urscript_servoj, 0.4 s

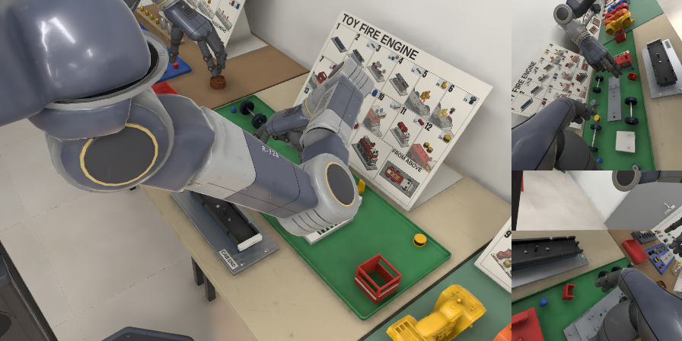R joints 9 53 -61 51 81 -85 -90, 480 6 90, 0 -1 -100, -52 86 0, 94, tips 15 -7 124, 24 101 126, 6 101 125, -10 40 66, -21 39 60. L joints 37 29 -9 95 47 -115 -68, 439 292 195, 0 0 -100, -47 88 0, 96, tips 15 12 123, 21 -106 124, 4 -106 125, -13 -107 122, -28 -104 102. Torso joints 692. Base. Camera -5 -564 748, 43 59 -68, 81 -58 1
servoj([0.1540, 0.9290, -1.0590, 0.8966, 1.4178, -1.4867, -1.5658]) # right
rq_move(6) # right
set_thumb([0.015, -0.007, 0.124]) # right
set_index([0.024, 0.101, 0.126]) # right
set_middle([0.006, 0.101, 0.125]) # right
set_ring([-0.010, 0.040, 0.066]) # right
set_little([-0.021, 0.039, 0.060]) # right
servoj([0.6499, 0.5124, -0.1485, 1.6498, 0.8181, -2.0153, -1.1800]) # left
rq_move(0) # left
set_thumb([0.015, 0.012, 0.123]) # left
set_index([0.021, -0.106, 0.124]) # left
set_middle([0.004, -0.106, 0.125]) # left
set_ring([-0.013, -0.107, 0.122]) # left
set_little([-0.028, -0.104, 0.102]) # left
set_torso([0.692])
set_base([0.000, 0.000, 0.0000])

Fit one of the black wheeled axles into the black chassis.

servoj([0.1201, 0.9764, -0.9921, 0.7428, 1.3778, -1.2073, -1.2459]) # right
rq_move(7) # right
set_ring([-0.010, 0.040, 0.065]) # right
